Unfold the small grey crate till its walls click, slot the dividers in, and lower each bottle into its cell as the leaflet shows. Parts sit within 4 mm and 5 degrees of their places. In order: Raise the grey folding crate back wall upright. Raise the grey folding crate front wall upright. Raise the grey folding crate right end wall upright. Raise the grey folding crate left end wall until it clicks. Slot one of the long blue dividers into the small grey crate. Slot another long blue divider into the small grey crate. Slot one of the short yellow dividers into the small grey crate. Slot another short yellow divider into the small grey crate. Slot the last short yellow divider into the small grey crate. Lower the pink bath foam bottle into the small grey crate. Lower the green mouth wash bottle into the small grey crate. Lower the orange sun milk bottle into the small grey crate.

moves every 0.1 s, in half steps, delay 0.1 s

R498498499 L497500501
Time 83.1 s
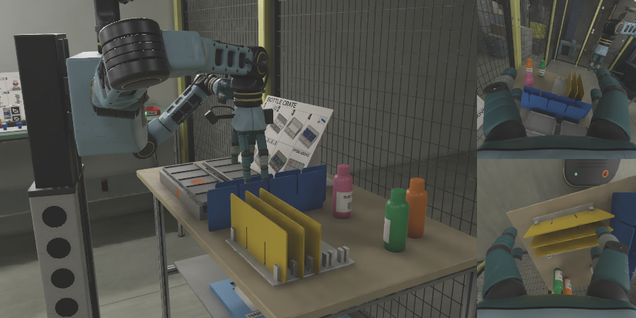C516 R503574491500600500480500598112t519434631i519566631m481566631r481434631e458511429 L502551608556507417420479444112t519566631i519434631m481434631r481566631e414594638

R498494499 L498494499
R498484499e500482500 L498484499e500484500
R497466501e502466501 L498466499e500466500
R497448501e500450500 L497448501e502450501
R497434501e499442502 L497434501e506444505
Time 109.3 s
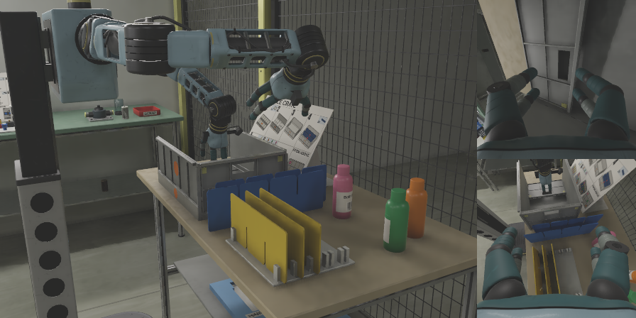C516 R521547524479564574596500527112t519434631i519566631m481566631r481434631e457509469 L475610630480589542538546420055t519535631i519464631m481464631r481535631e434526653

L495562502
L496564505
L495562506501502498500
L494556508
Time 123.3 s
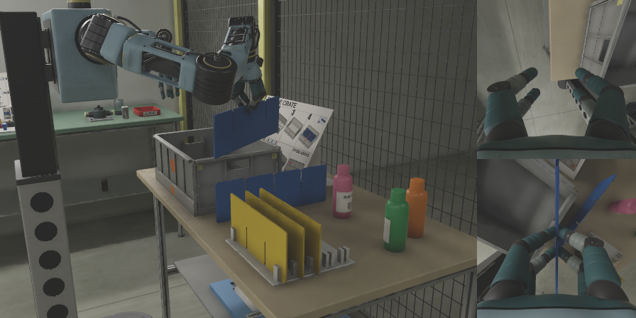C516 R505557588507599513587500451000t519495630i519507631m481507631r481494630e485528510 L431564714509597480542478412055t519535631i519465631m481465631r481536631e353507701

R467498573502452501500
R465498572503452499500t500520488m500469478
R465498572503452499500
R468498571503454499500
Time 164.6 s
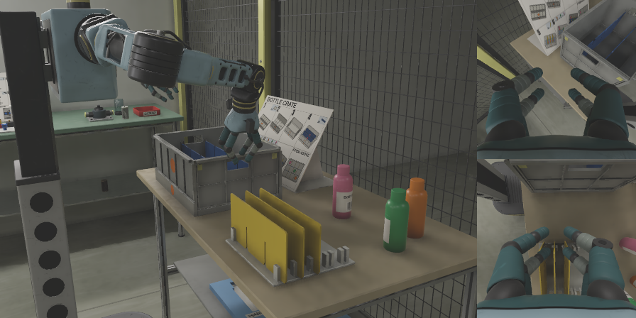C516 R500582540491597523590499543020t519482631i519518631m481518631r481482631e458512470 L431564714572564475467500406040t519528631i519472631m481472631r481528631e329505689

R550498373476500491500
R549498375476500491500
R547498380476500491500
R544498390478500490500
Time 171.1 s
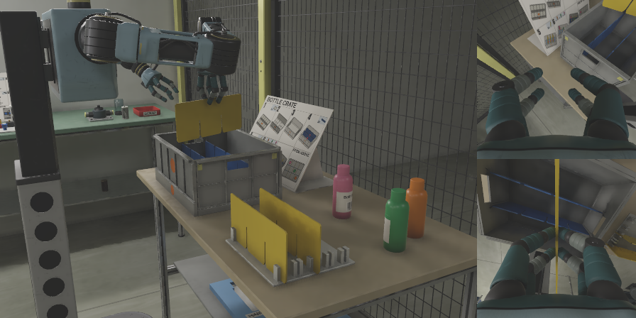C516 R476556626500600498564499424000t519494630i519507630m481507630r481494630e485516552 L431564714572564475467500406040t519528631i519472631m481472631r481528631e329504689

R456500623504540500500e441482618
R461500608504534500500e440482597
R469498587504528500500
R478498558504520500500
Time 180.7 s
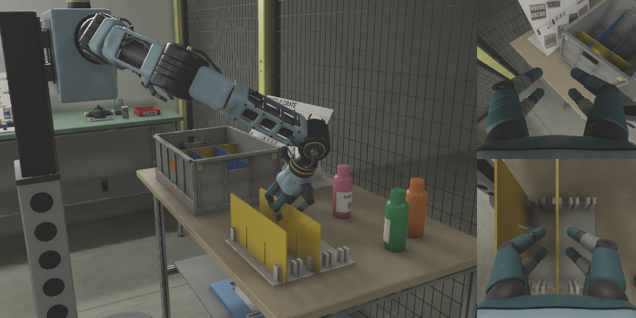C516 R524607509478586545590500543030t519477631i519523631m481523631r481477631e469523480 L431564713572564475467500406040t519528631i519472631m481472631r481528631e329505689

hold
hold
Rt500505500i500496500m500495500r500504500
hold
Rt500506500i500496500r500504500
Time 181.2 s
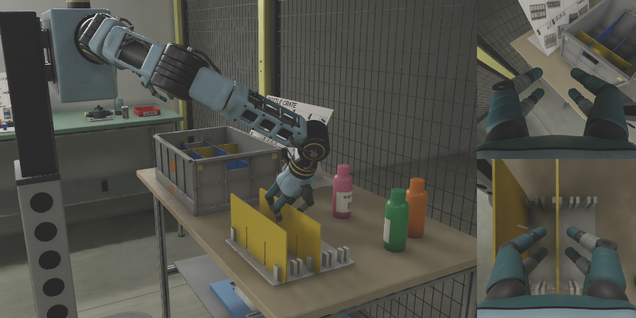C516 R524607509478587545590500543024t519481631i519521631m481520631r481480631e469523480 L431564713572564475467500406040t519528631i519472631m481472631r481528631e329505689

Rt500506500i500496500m500495500r500504500
Rt500506500i500496500r500504500
Rt500506499i500496500m500495500r500504500
Rt500506499i500496500m500495500r500504500
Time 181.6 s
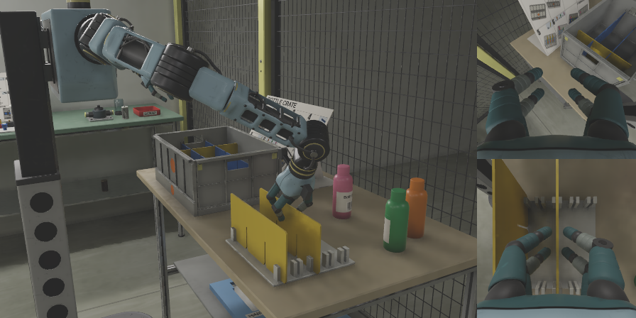C516 R524607509478587545590500543012t519488631i519516631m481515631r481484631e469522480 L431564713572564475467500406040t519528631i519472631m481472631r481528631e329505689

Rt500505500i500496500m500495500r500504500
Rt500504500i500496500m500495500r500504500
Rt500504500i500496500m500495500r500504500
Ri500496500m500498500r500504500
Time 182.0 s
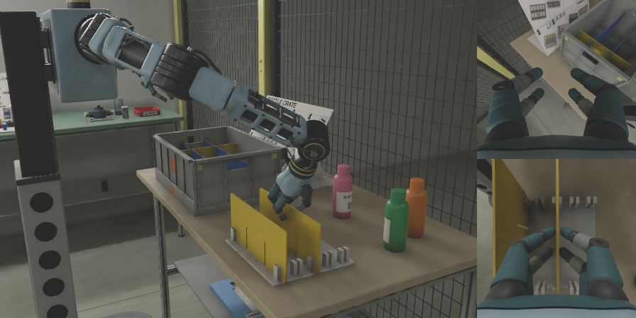C516 R524607509478587545590500543003t519493631i519512631m481510631r481488631e469522480 L431564713572564475467500406040t519528631i519472631m481472631r481528631e329505689

Rt500499500i500496500m500501500r500504500
R498488499i500501501r500504501
R498466499i500501500r500504500
R498438499t500502499i500498499m500498499r500501499
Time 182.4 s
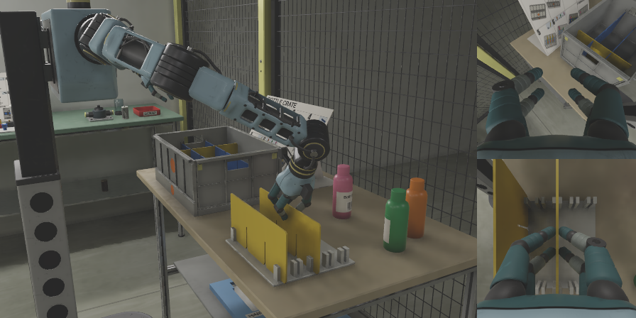C516 R524605509478587545590500543003t519492631i519511631m481511631r481492631e469522480 L431564713572564475467500406040t519528631i519472631m481472631r481528631e329505689

R498410499t500510496i500485493m500485493r500512493
R496388503t500517491i500474485m500473485r500524485
R496374505500502500500t500520488i500470480m500468479r500530479
R491368514500506500500
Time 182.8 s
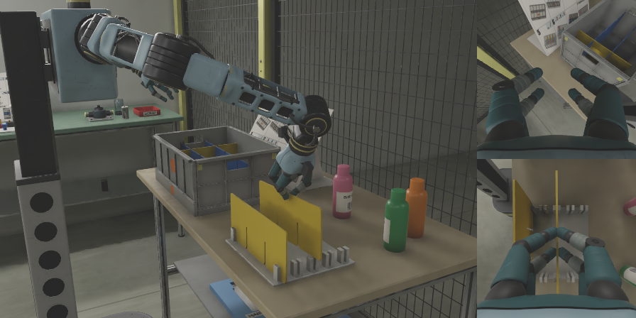C516 R524591509479587545590500543000t519496629i519506629m481508630r481494630e466517476 L431564713572564475467500406040t519528631i519472631m481472631r481528631e329505689

R487368527501510503500t500518489
R479378548501518503500
R471392570501526503500
R461412590502534501500
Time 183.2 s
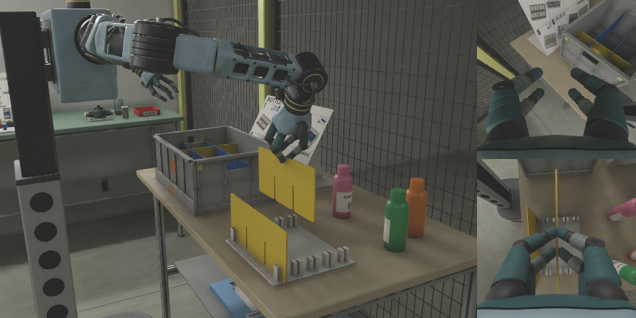C516 R522568516483587546594500534000t519496629i519506629m481507630r481494630e458508470 L431564713572564475467500406040t519528631i519472631m481472631r481528631e329505689

R453434606502540501500
R449458615502544501500
R448476621502546501500
R446490625504546502500
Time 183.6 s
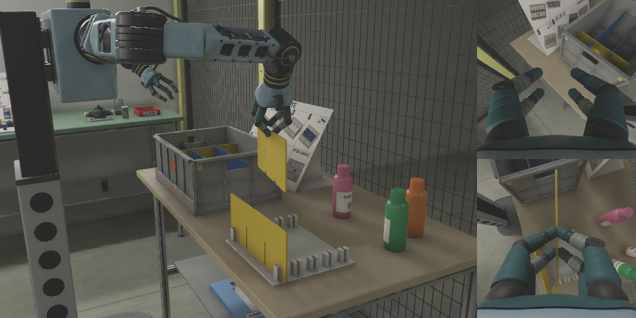C516 R515560534495588548599500511000t519496629i519506629m481507630r481494630e453505467 L431564713572564475467500406040t519528631i519472631m481472631r481528631e329505689

R446496625504548500500
R446498625504548500500
R444498624503548499500
R444498626503546499500
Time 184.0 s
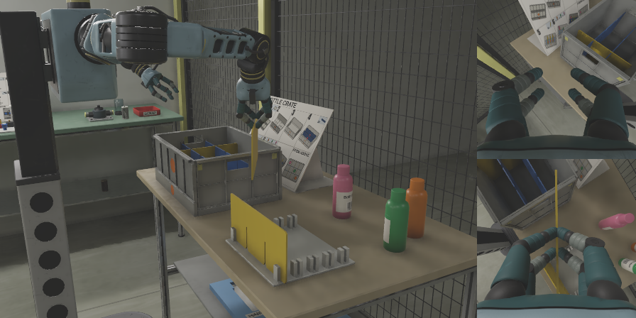C516 R506560555508587548599500483000t519496629i519506629m481507630r481494630e456506468 L431564714572564475467500406040t519528631i519472631m481472631r481528631e329505689

R445496627503548499500e568532544
R445496627504548500500e581536563
R448496626503548499500e592540585
R446498625503546499500e597544607
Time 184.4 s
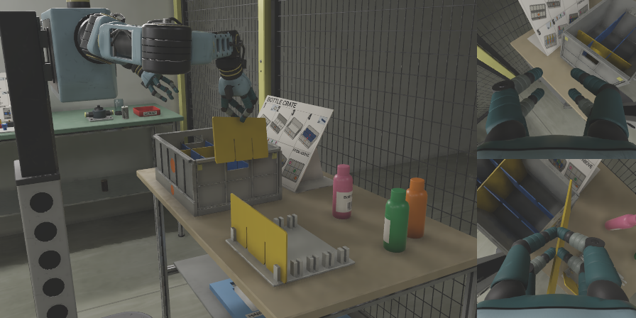C516 R499559573519587545592500460000t519496629i519506629m481507630r481493630e464510474 L431564714572564475467500406040t519528631i519472631m481472631r481528631e329504689

R446498625503546499500e597546631
R446496625503548499500e591542653
R446498625503548499500e578538671
R446498625503548499500r500532477e559530686
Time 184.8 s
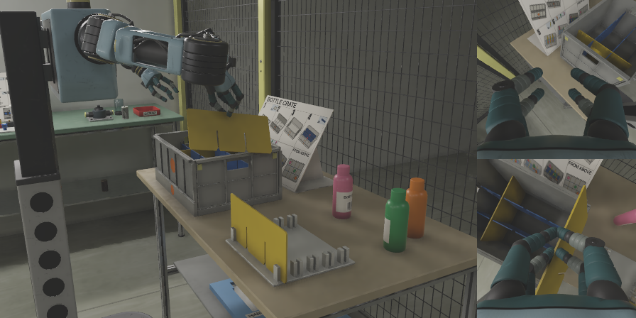C516 R490559597533587537575500434000t519496629i519506629m481506629r481491632e484519501 L431564714572564475467500406040t519528631i519472631m481472631r481528631e329505689

R445498627503546499500m500472482
R448498621503544499500
R451498612503542499500r500531478e487544674
R457498595500536500500m500472481e465566652
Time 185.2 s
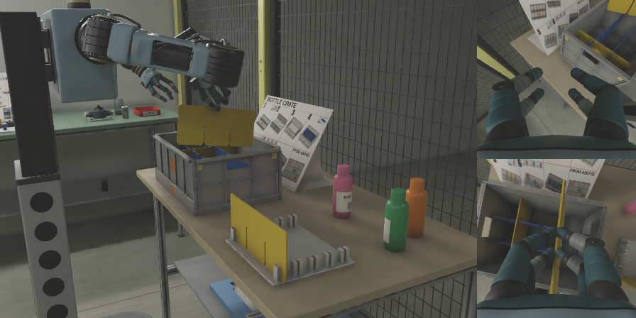C516 R482559617542587528556500417000t519496629i519506629m481505629r481492631e488524532 L431564714572564475467500406040t519528631i519472631m481472631r481528631e329505689

R463500576500530500500e452574623
R473500551500522500500e456558586
R485502526e471534546
hold
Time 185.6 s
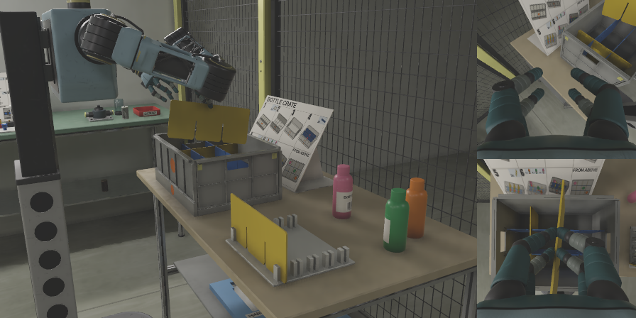C516 R478559628545587522544500410000t519496629i519506629m481505629r481492631e483532547 L431564714572564475467500406040t519528631i519472631m481472631r481528631e329505689

hold
hold
hold
hold
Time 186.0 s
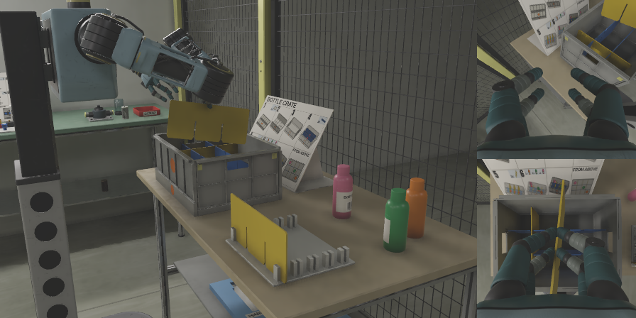C516 R478559628545587521543500410000t519496629i519506629m481505629r481492631e481534549 L431564714572564475467500406040t519528631i519472631m481472631r481528631e329504689

hold
hold
R500498496
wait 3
R499498497504498500500
R500496496507496499500
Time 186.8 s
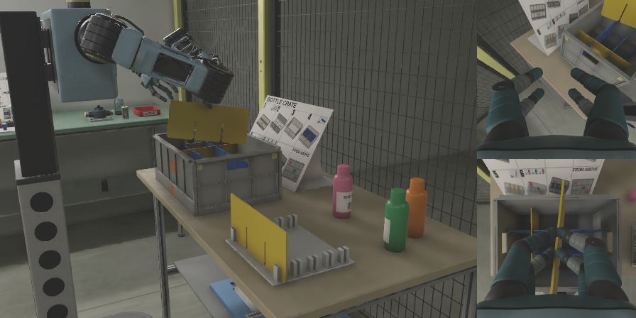C516 R478559628545587521543500410000t519496629i519506629m481505629r481492631e481534549 L431564714572564475467500406040t519528631i519472631m481472631r481528631e329504689

R501496494510494498500
R502496492511494496500
R503496495512492497500
R503496495513492495500
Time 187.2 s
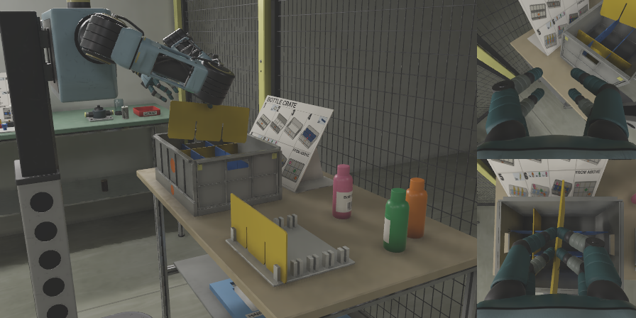C516 R478559628546585527546504411000t519496629i519506629m481505629r481492631e482535545 L431564714572564475467500406040t519528631i519472631m481472631r481528631e329504689

R503496495513492495500
R503496495513492495500
R502496496512494497500
R502496496510494498500e497514483
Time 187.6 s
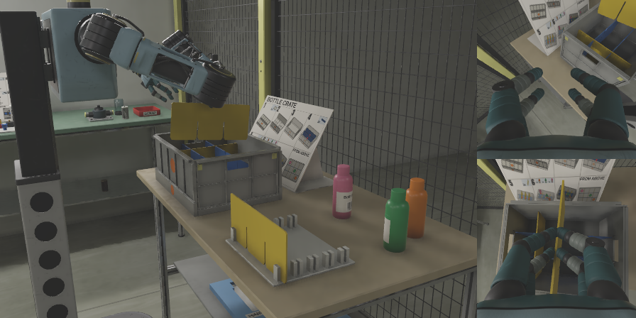C516 R479558628546582535550509414000t519496629i519506629m481505629r481492631e482536541 L431564714572564475467500406040t519528631i519472631m481472631r481528631e329504689

hold
hold
hold
hold
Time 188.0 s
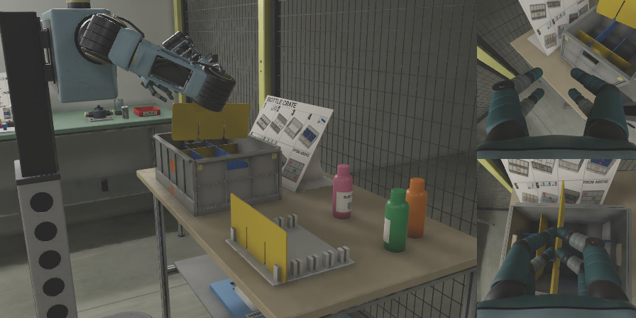C516 R479558628546580539552512415000t519496629i519506629m481505629r481492631e482538539 L431564714572564475467500406040t519528631i519472631m481472631r481528631e329505689

R502502496501500498500
R504508497502500496500e492516498
R504510500503500495500e487522498
R504512500e485526499
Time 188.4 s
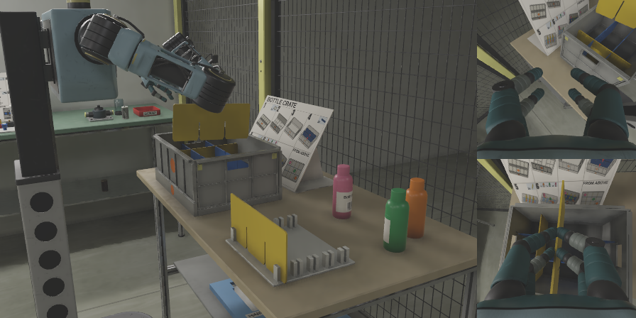C516 R479559628547579540552512415000t519496629i519506629m481505629r481492631e482538539 L431564714572564475467500406040t519528631i519472631m481472631r481528631e329505689

R501516498503502495500e484528497
R495524496503500493500e484530492
R490528493504500491500e483530490
R488530492503500493500e481532489
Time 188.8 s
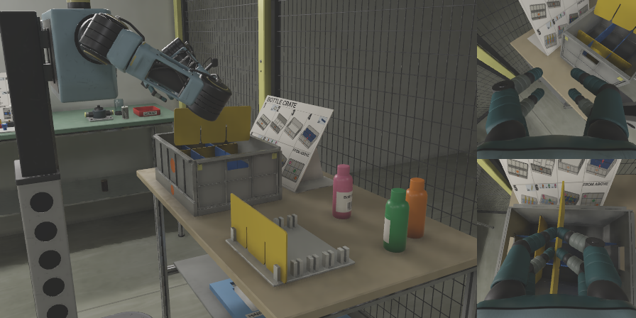C516 R479562628550576541552511416000t519496629i519506629m481505629r481492631e478544537 L431564714572564475467500406040t519528631i519472631m481472631r481528631e329505689

R488532492503500495500e475536488
R492536494503500495500e469542487
R494540495e464546487
R495546496e462548486
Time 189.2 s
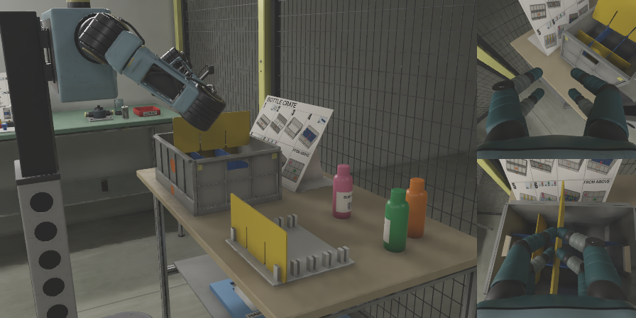C516 R478568627552574542553511416000t519496629i519506629m481505629r481492631e474551535 L431564714572564475467500406040t519528631i519472631m481472631r481528631e329504689

R497556496e459548484
R499564497e453546482
R499572497e446550478
R500578496e437552479
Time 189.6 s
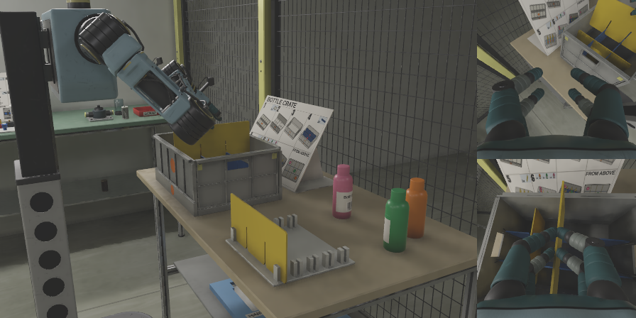C516 R478579627552574542553511416000t519496629i519506629m481505629r481492631e466559532 L431564714572564475467500406040t519528631i519472631m481472631r481528631e329504689

R497580496e432552480
R497580496e429548481
R497574496e434540486
R498568495e442532487
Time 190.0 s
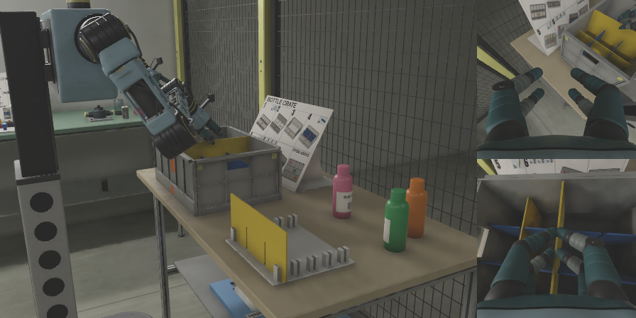C516 R478592627552574542553511416000t519496629i519506629m481505629r481492631e455567529 L431564714572564475467500406040t519528631i519472631m481472631r481528631e329505689

R497554496
R499542497
R499524497
hold
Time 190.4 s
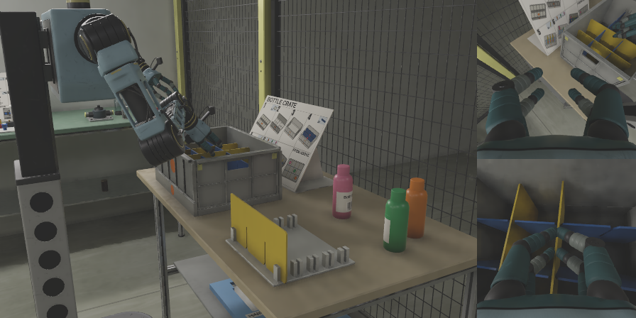C516 R478600627552574542553511416000t519496629i519506629m481505629r481492631e450569528 L431564714572564475467500406040t519528631i519472631m481472631r481528631e329505689

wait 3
Rt500515491i500475484m500476484r500528481
Rt500502497i500490494m500491494r500512492
Rt500486501i500509501m500510501r500492499
Rt500482502i500517502m500517502r500485500
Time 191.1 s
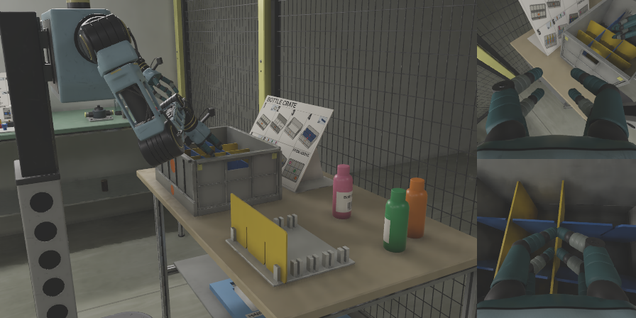C516 R478600627552574542553511416000t519494629i519506629m481506629r481491630e450569528 L431564714572564475467500406040t519528631i519472631m481472631r481528631e329505689

R499500497t500485502m500519503r500484501
Rm500512502r500489501
Rm500505500r500496500
Rm500501500
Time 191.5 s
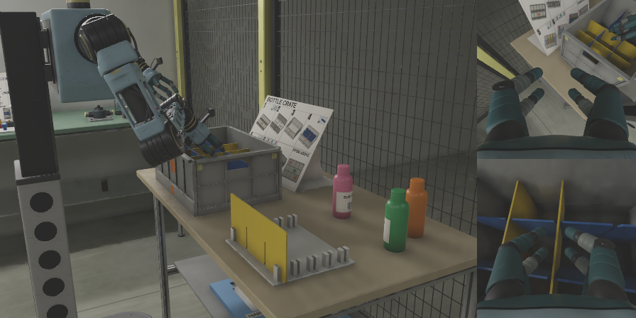C516 R478601627552574542553511416028t519478631i519522631m481523631r481477631e450569528 L431564714572564475467500406040t519528631i519472631m481472631r481528631e329505689

hold
Rm500499500
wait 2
R499494497 L499494497
R499484497e499484502 L499482497e502486501
R499466497e499466502 L499466497e502468501
R499448497e499450502 L499446497e500452500
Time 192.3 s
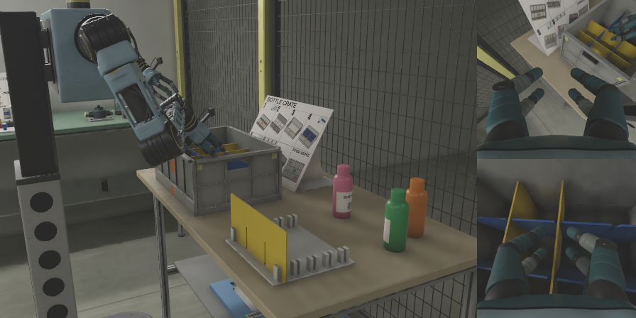C516 R478600627552574542553511416029t519477631i519523631m481523631r481477631e450569528 L431564714572564475467500406040t519528631i519472631m481472631r481528631e329504689

R499434497e501444503 L500434496e498444499
R499434497e501444503 L500432496e498444499
R499438497e501444503 L499438497e500444500
R499442497e499446502 L499442497e500444500
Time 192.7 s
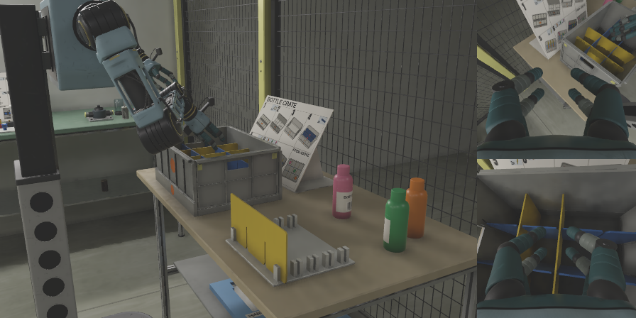C516 R478589627552574542553511416029t519477631i519523631m481523631r481477631e450558528 L431553714572564475467500406040t519528631i519472631m481472631r481528631e329493689

R499446497e499446502 L499444497e502446501
R499450497e499446502 L499448497e502446501
R499460497e500446500 L499458497e503448504
R499476497
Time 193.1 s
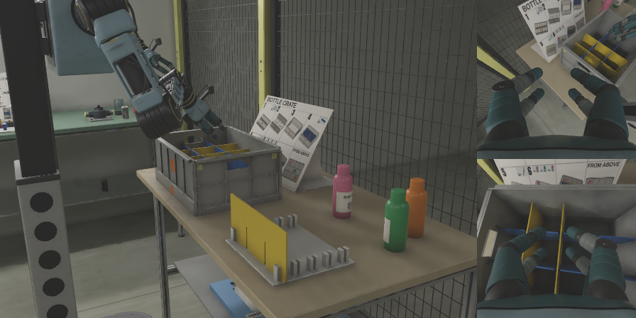C516 R478580627552574542553511416029t519477631i519523631m481523631r481477631e450549528 L431544714572564475467500406040t519528631i519472631m481472631r481528631e329484689

hold
hold
hold
R503494479501508503500e484506492
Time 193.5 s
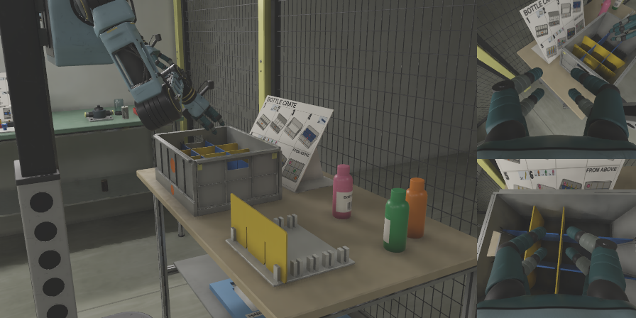C516 R478578627552574542553511416029t519477631i519523631m481523631r481477631e450547528 L431542714572564475467500406040t519528631i519472631m481472631r481528631e329482689

R507492457501516503500e468512480
R514492429500526504500e454516467
R517490409498534504500e444516460
R523490393497540505500e434516457
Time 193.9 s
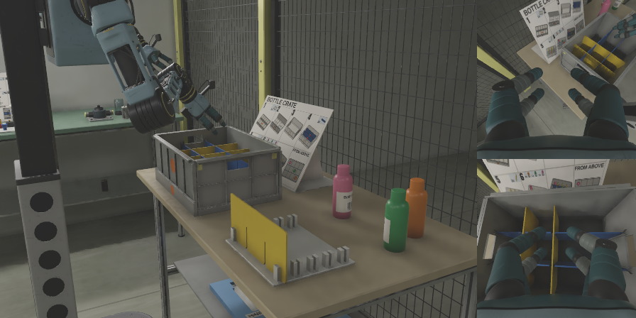C516 R480577618555575536542512410029t519477631i519523631m481523631r481477631e444549523 L431542714572564475467500406040t519528631i519472631m481472631r481528631e329482689

R525488383497544505500e425514457
R525488379497546505500e419512461
R527488375497548505500e426508464
R525490374497548505500e423504472
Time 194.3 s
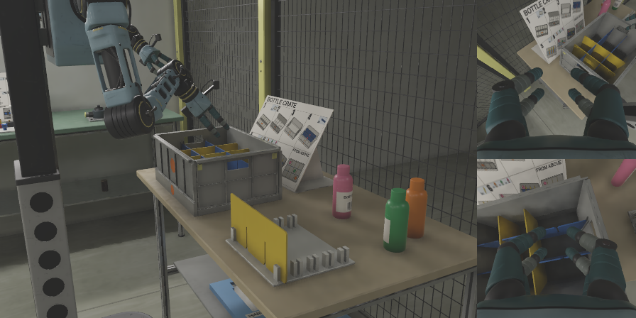C516 R484575598559578521518513403029t519477631i519523631m481523631r481476631e431551515 L431542714572564475467500406040t519528631i519472631m481472631r481528631e329482689

R528490373497548505500e432500476
R528492373497548505500e426498487
R526494373497548507500e434498490
R527496371497550507500e430496502
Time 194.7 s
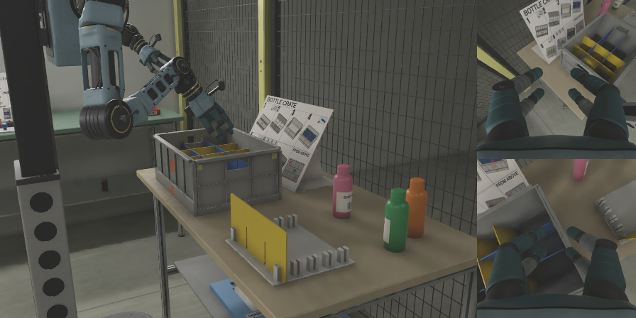C516 R489574578559580505492513401029t519477631i519523631m481523631r481476631e419551511 L431542714572564475467500406040t519528631i519472631m481472631r481528631e329482689

R525500370497550507500e444496502
R526502368497548507500e446494510
R526506368496548505500e454496513
R527508366496548505500
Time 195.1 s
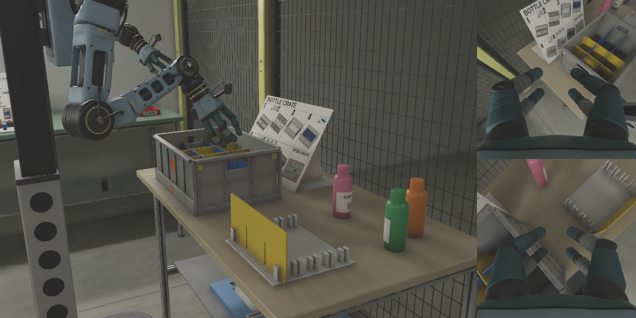C516 R493574556555583489465511407029t519477631i519523631m481523631r481476631e410550512 L431542714572564475467500406040t519528631i519472631m481472631r481528631e329482689

R527512366495548506500
R527514366497546507500
R527516366497546507500e494502522
R524518367497546505500e499504524
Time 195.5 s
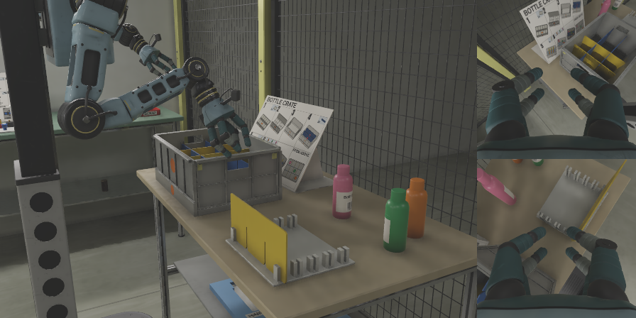C516 R498576534546585474442507419029t519477631i519523631m481523631r481476631e407550513 L431542714572564475467500406040t519528631i519472631m481472631r481528631e329482689

R524518367497546505500e513506519 L499498497
R526522373497546505500e529508509
R528526378498546508500
R528530391497544505500e544512528
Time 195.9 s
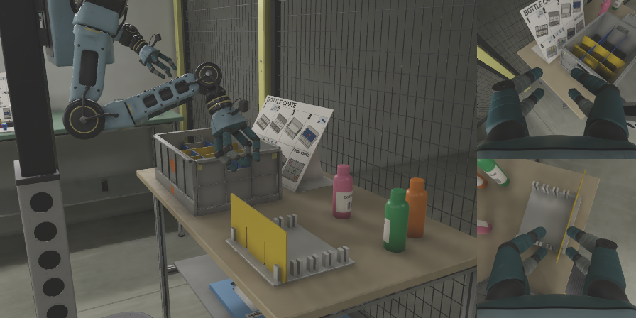C516 R502580513535586463423504437029t519477631i519523631m481523631r481476631e411551516 L431542714572564475467500406040t519528631i519472631m481472631r481528631e329482689

R526534408497542505500e545510535
R521534433498534504500
R515530454498528504500
R510520474
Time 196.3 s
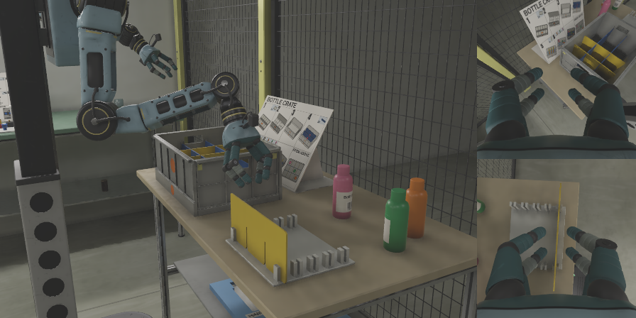C516 R505585501525587456412501453029t519477631i519523631m481523631r481476631e416552519 L431542714572564475467500406040t519528631i519472631m481472631r481528631e329482689

hold
hold
hold
hold
R499520497
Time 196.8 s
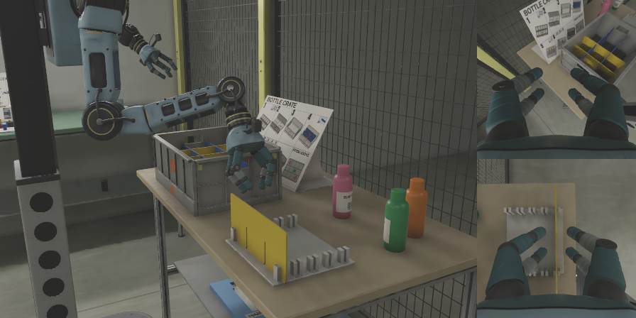C516 R506587498522586455410500457029t519477631i519523631m481523631r481476631e419552520 L431542714572564475467500406040t519528631i519472631m481472631r481528631e329482689

R500542496
R501560494
R502566492
R502568492502500501500
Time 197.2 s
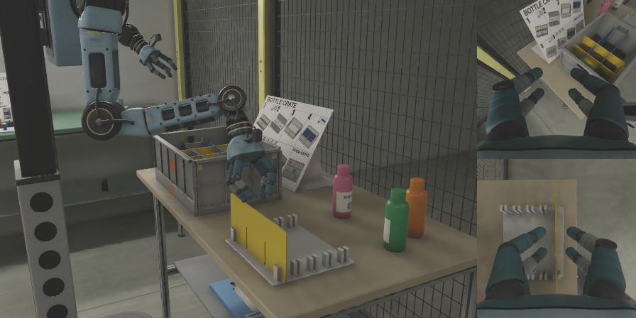C516 R507595498521586455409500458029t519477631i519523631m481523631r481476631e419552521 L431542714572564475467500406040t519528631i519472631m481472631r481528631e329482689

R502566492e503502521
R501562494500500500500
R501554494
R499538497
